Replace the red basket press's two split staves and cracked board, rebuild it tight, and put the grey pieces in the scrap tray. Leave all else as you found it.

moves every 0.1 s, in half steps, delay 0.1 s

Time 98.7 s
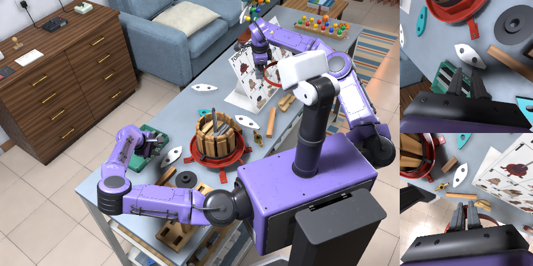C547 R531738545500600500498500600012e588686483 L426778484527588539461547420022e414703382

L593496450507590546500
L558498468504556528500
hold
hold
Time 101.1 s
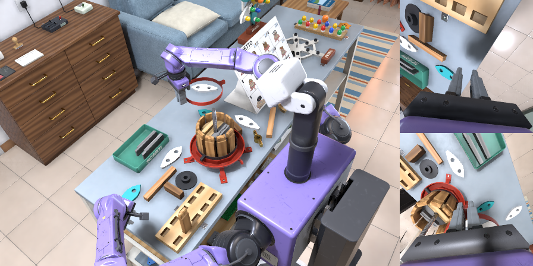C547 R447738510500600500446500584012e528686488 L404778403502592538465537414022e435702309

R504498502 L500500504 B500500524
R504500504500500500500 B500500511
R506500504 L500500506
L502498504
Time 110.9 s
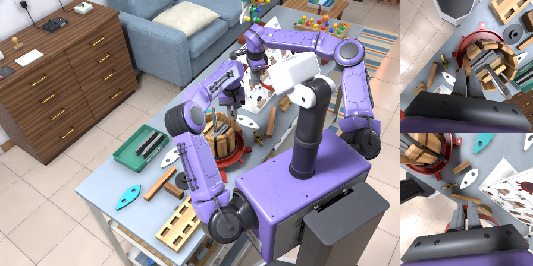C547 R526738535500600500480500598012e597679490 L501744493500600500400500501010e467669418

hold
hold
hold
L498500500
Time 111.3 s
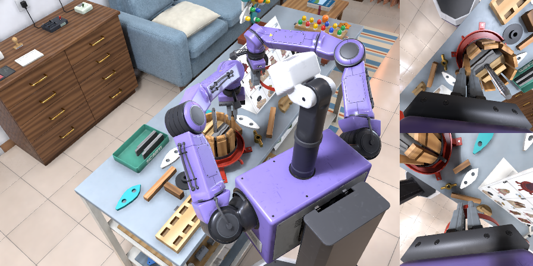C547 R526738535500600500481500598012e597679490 L500744493500600500400500501010e467669418

L496504500
L496514498
L498526498
L500534498e491514509
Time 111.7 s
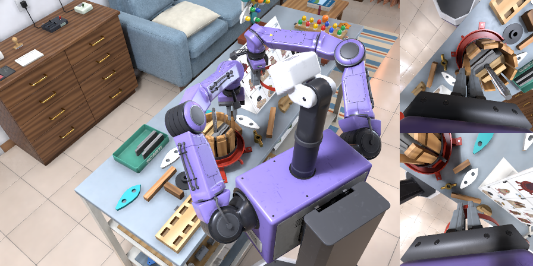C547 R526738535500600500480500598012e597679490 L500745493500600500400500501010e466670419

L500540500
L500540500
L498542498
L500538498
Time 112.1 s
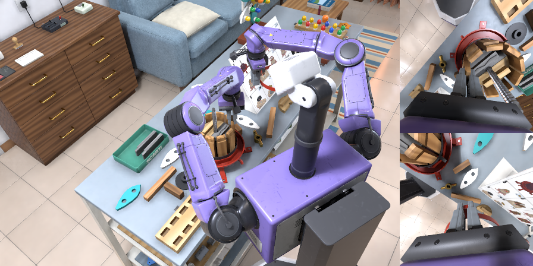C547 R526738535500600500480500598012e597679490 L500751493500600500400500501010e465672420

L498532498
L500522500
hold
hold
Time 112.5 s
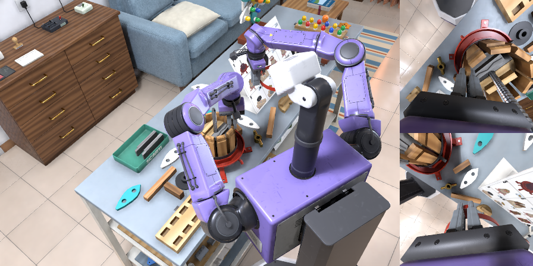C547 R526738535500600500481500598012e597679490 L500757493500600500400500501010e465674422

L498500498
hold
hold
L498500500500500500514
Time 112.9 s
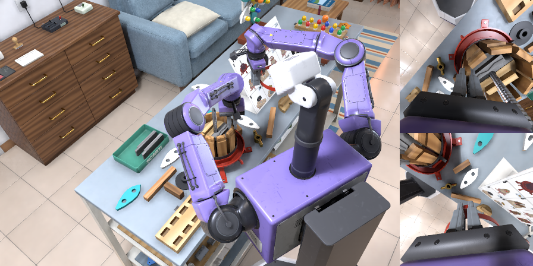C547 R526738535500600500481500598012e597679490 L500757493500600500400500501010e465674421

hold
hold
hold
L502486498
L500464498
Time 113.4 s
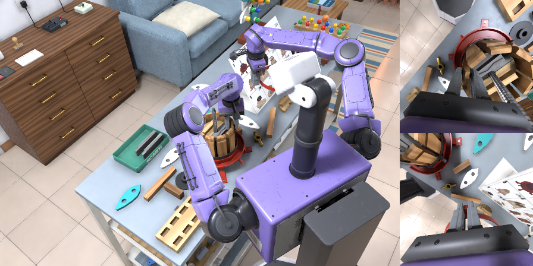C547 R526738535500600500480500598012e597679490 L500757493500600500400500501024e465674421

L495436486
L486414467e483460457
L476402443e470448436
L467396424e461444418
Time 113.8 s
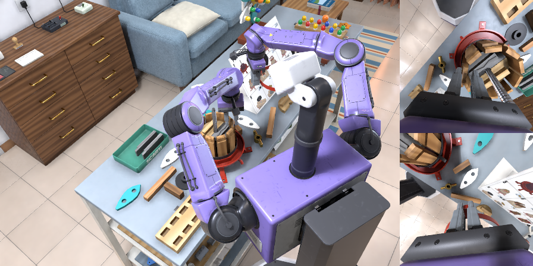C547 R526738536500600500480500598012e597679490 L499747490500600500400500501024e463668415

R483490479502496498500 L460394412e460444404
R450480445502486498500 L458394405e459448396
R420468413500478498500 L455392401e461456392
R403462394500474498500 L453392395e463462388
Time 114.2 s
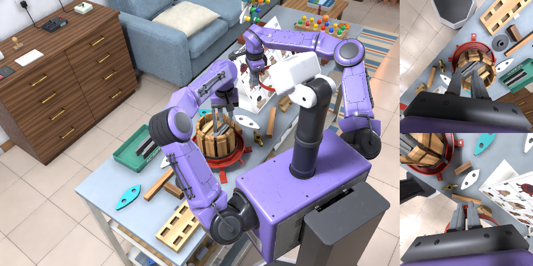C547 R522737531500600500476500597012e594678489 L492729476500600501400500501024e456659398

R397460389500474498500 L453392393e467472388
R397460389500474498500 L455392395e457490397
R399460390500472500500 L455394397e440514412
R401460392500472500500 L455394397e429532426
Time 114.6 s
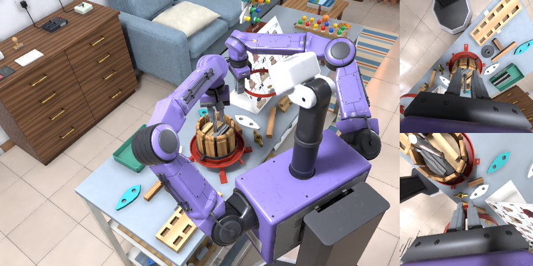C547 R505730512500600500462500592012e582673485 L485711459501600501400501501024e448656380

R399464392500472500500 L451394397e437536432
R399470392500472498500 L451392395e454530435
R401480394500470500500 L458410415e473520448
R407496396500468500500 L477444447
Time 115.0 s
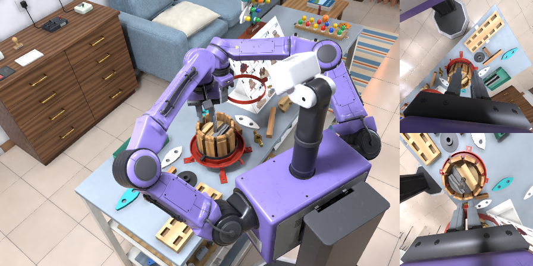C547 R487725494501600500447501585012e568671478 L477693441501600501400501501024e439662368

R416522405500468500500 L491478479
R425550421500466500500
R440576438500468500500
R455594455502468500500
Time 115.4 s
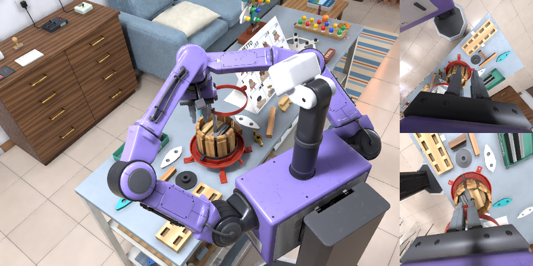C547 R473729478500600499431501573012e556675473 L475688437500600500400500501024e439662367

R472602468502474500500
R485602483502478500500
R495582492502484500500
R500550500
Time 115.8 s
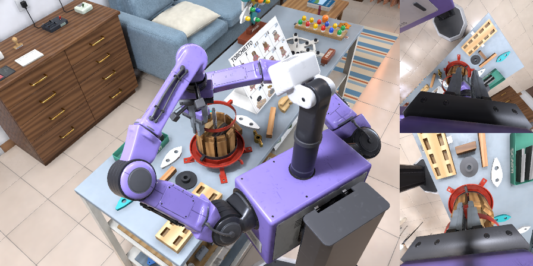C547 R468746473500600500421501561012e551683475 L475688437500600500400500501024e439662367

hold
hold
hold
hold
